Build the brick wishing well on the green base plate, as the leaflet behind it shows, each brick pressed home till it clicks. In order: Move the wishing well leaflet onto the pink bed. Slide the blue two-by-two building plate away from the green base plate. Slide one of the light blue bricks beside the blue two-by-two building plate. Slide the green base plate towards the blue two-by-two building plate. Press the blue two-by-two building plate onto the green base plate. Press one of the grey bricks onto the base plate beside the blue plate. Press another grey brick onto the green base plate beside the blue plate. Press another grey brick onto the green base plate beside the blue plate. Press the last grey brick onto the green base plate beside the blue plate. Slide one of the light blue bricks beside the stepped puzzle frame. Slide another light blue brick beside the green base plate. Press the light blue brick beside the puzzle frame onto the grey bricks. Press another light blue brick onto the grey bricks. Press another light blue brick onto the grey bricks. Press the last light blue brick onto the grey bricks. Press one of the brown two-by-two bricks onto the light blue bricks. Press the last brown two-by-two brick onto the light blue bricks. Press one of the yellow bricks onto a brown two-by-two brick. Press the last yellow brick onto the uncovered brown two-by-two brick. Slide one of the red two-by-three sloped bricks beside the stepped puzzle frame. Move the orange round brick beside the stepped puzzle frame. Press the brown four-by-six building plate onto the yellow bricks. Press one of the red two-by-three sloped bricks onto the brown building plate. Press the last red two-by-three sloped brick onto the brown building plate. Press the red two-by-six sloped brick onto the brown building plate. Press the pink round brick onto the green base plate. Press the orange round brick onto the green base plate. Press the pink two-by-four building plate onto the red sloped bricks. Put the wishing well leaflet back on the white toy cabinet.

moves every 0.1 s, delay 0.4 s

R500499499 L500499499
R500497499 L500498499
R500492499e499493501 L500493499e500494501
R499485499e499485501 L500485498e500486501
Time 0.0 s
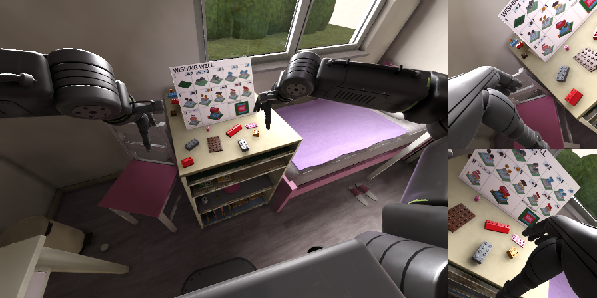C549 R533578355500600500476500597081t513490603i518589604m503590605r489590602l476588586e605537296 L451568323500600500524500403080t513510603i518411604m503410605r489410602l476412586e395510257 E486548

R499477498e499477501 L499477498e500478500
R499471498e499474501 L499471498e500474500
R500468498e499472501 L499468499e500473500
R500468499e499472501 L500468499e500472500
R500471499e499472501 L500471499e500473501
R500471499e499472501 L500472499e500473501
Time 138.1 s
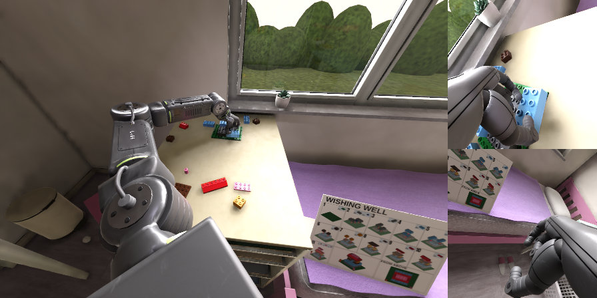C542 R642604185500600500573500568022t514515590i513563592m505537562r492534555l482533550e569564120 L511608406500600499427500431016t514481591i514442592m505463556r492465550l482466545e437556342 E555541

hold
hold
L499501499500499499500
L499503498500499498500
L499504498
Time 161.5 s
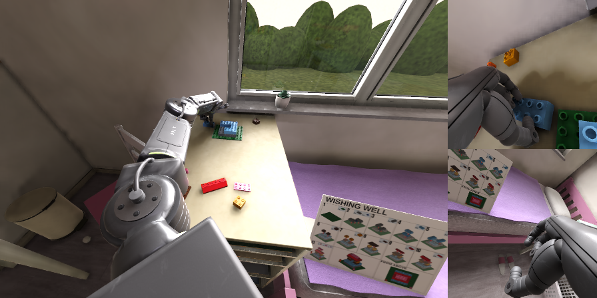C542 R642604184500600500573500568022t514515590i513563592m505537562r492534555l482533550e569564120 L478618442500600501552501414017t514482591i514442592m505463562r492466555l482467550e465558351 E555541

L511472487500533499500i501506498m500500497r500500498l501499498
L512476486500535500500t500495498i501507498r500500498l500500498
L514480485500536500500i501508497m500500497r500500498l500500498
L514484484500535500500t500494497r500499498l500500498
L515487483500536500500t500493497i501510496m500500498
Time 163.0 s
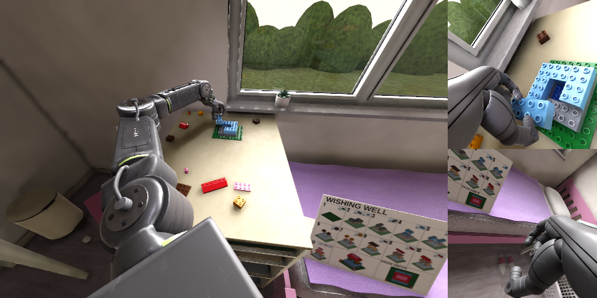C542 R642604185500600500573500568022t514515590i513563592m505537562r492534555l482533550e569564120 L494600425500600501436501423016t514482591i515442592m505462553r492465548l482465543e440554344 E555541

Lt500496498i501506498
Lt500497498r499500500
L499499499500501500500m500500501l501500501
L498501498499502499500r500501501
L498504498498503499500r500500501
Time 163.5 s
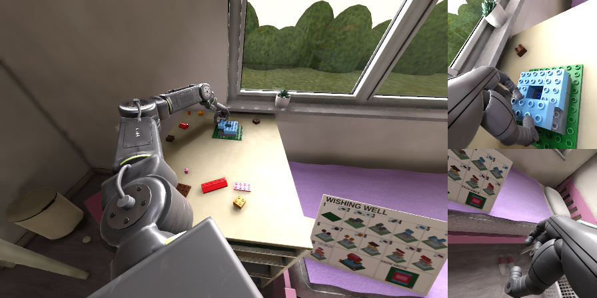C542 R642604184500600500573500568022t514515590i513563592m505537562r492534555l482533550e569564120 L498604420501600500420501440016t514482591i514442592m505462553r492464547l482465543e441555344 E555541

L498508498497502499500
L499511499
L500512499
L501510500
L501508500501500500500
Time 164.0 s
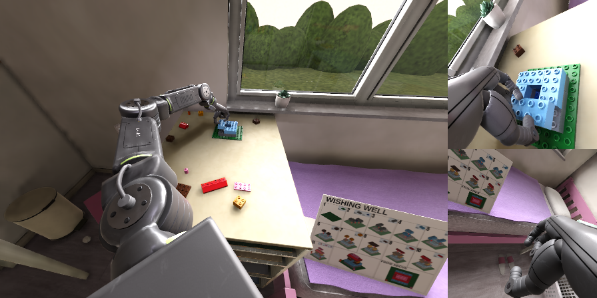C542 R642604185500600500573500568022t514515590i513563592m505537562r492534555l482533550e569564120 L498605420502600499418501442016t514481591i515442593m505462554r491464548l482465544e441555344 E555541

L501506500
hold
L501501500
L500501500
L499501501
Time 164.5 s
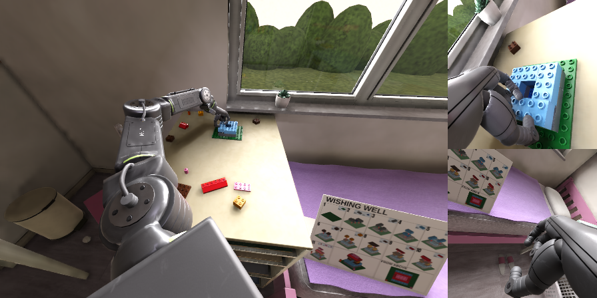C542 R642604185500600500573500568022t514515590i513563592m505537562r492534555l482533550e569564120 L498609420502600497418500443016t514481591i515442593m505462554r491464548l482465544e443555345 E555541

L498501499t500496498
L498502498t500495498i501508497
L498506498r500500499
L499511499t500494497i501510496m500500499l500500499
L499515500t500493497
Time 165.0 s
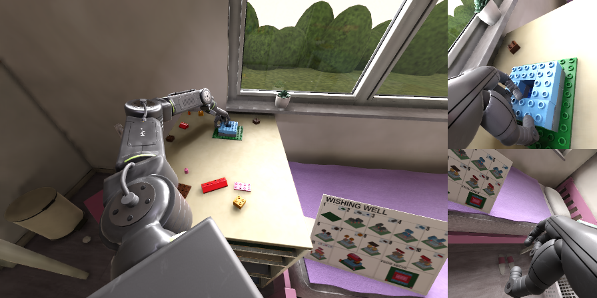C542 R642604185500600500573500568022t514515590i513563592m505537562r492534555l482533550e569564120 L498610420502600498418500443016t514481591i515442592m505462554r491464548l482465544e443555345 E555541

L499518500i501511496e504500503
L499517501e502500501
L499514501e501500501
L499509501e500501500
L499503501e498500500
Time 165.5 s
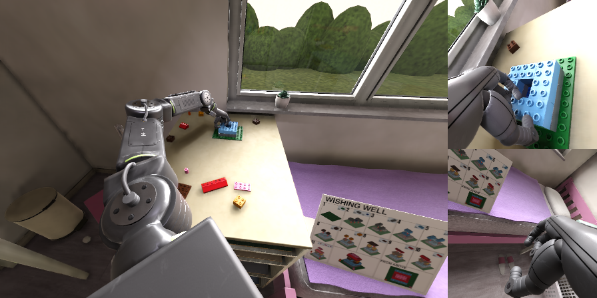C542 R642604185500600500573500568022t514515590i513563592m505537562r492534555l482533550e569564121 L498611421503600498418501443017t514481590i514441591m505462553r491464547l482465543e443556346 E555541

L499500501e499499499
L499498500e499499500
L499498500e500499500
hold
hold
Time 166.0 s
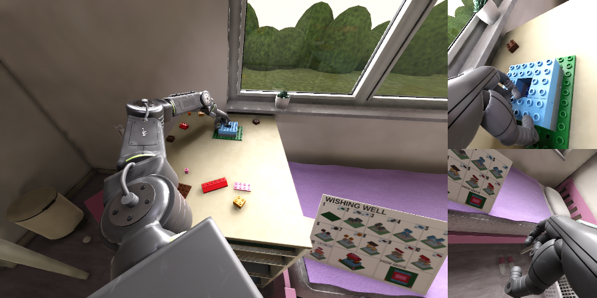C542 R642604185500600500573500568022t514515590i513563592m505537562r492534555l482533550e569564121 L498612421502600498418501443017t514481590i514441590m505462553r491464547l482465543e444556346 E555541

Lt500492497
L499499499t500496498i501505498
L499498499t500500499i500501500
L502494500t500501500i500499500
L506489501500499500500t500502500i500498500
L518485503501496500500t500503500i500497500
L533485506502491501500i499495500m500501504r500501503l500501501
L547488509503485502500m500500505l500502505e532487510
